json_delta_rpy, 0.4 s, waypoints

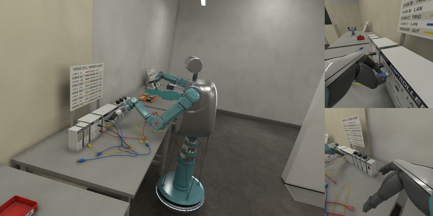R 516 -401 233, -23 63 -74, 94 35 0, 96, tips 15 -12 123, 21 106 124, 4 106 125. L 632 277 98, 64 3 -77, 0 -100 -4, 3, tips 17 -35 123, 16 -60 125, 6 -45 63. Base. Camera 22 1563 694, 16 -94 -31, -97 -22 14

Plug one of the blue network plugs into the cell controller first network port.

{"right": {"position": {"x": 0.0, "y": -0.2, "z": -0.3}, "thumb": {"thumb_x": -0.1, "thumb_y": 0.1, "thumb_z": 0.0}, "index": {"index_x": 0.1, "index_y": -0.1, "index_z": 0.0}, "middle": {"middle_x": 0.0, "middle_y": -0.1, "middle_z": 0.0}}, "left": {"position": {"x": 8.9, "y": -1.3, "z": 0.4}, "grip": 0.00, "thumb": {"thumb_x": 3.7, "thumb_y": -31.0, "thumb_z": -15.0}, "index": {"index_x": 5.6, "index_y": 31.4, "index_z": -16.3}, "middle": {"middle_x": -0.1, "middle_y": 0.1, "middle_z": 0.7}}}
